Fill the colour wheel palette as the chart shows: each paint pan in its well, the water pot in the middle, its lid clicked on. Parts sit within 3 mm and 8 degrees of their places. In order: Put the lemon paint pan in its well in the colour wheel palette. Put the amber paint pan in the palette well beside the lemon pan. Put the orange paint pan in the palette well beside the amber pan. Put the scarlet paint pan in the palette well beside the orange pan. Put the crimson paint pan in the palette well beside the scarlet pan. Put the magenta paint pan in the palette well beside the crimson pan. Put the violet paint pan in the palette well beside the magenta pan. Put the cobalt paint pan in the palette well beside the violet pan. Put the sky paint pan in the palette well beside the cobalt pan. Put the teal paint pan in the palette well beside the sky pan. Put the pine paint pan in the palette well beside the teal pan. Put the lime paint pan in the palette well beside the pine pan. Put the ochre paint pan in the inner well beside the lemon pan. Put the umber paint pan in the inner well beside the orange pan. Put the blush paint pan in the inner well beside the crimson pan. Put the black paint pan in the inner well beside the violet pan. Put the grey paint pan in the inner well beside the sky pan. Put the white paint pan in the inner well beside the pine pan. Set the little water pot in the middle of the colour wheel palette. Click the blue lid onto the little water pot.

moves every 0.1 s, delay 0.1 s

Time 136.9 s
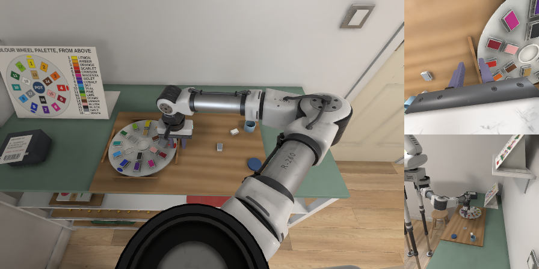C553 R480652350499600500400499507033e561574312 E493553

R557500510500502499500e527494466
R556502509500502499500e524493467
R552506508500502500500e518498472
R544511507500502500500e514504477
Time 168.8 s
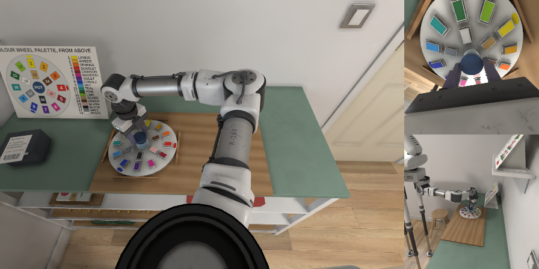C553 R439651358505600496553500585050e523575335 E493553

R501503499499500498500
R502502500
R503501499
R503501498
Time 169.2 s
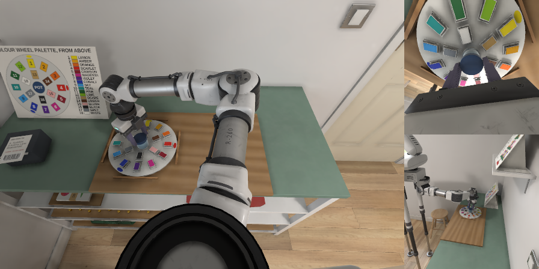C553 R439652358508600495553500585050e521576336 E493553

R502501499501500502500
R500501500502500504500
R499501500503500505500
R499501500503500505500
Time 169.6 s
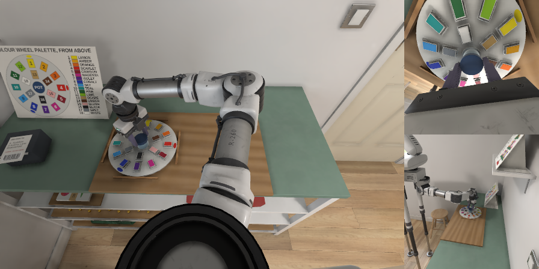C553 R440652357504600497553500585050e523576335 E493553

R499502500503500504500
R500502501
hold
hold
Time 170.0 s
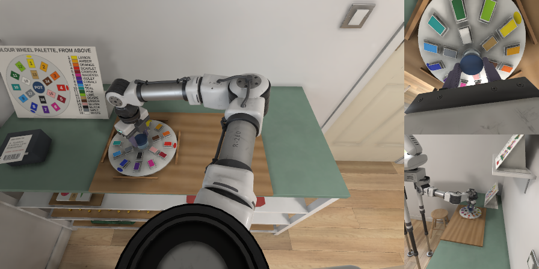C553 R440653357500600500553500585050e526577334 E493553

hold
R500501500
R500503500e500499500
R499505500e500500500
R500506500e500502500
R500508500e500504500
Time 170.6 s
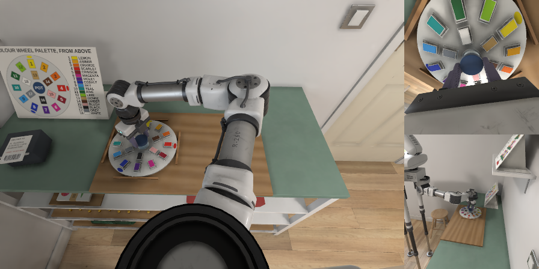C553 R440655358500600500553500585050e526578334 E493553

R500510500e500504500
R500512500
R500513500
hold
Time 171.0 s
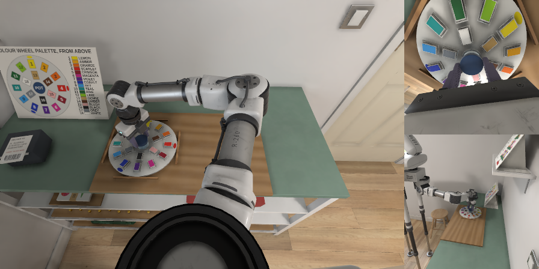C553 R439655358500600500553500585050e526578335 E493553

R500512500
R500509500
R500505500
R500501500
R500497499
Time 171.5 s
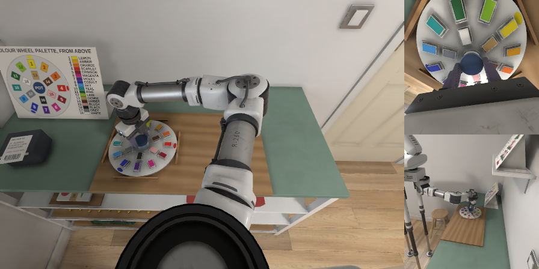C553 R439654358500600500553500585050e526578334 E493553

R500495499
R500493500
hold
R500498500
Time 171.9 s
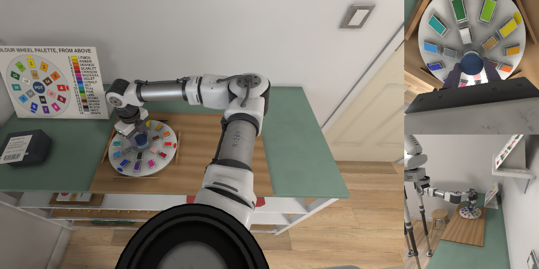C553 R440653357500600500553500585050e526577334 E493553

hold
hold
hold
R500503500
R500505500
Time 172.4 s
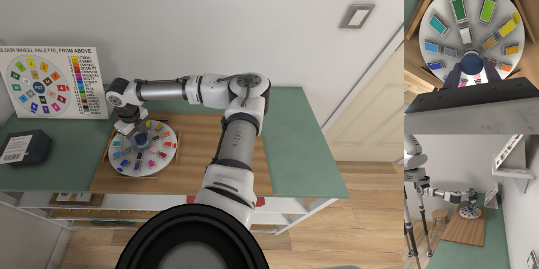C553 R440652357500600500553500585050e526577334 E493553

R500506500
R500505500500500500519
hold
hold
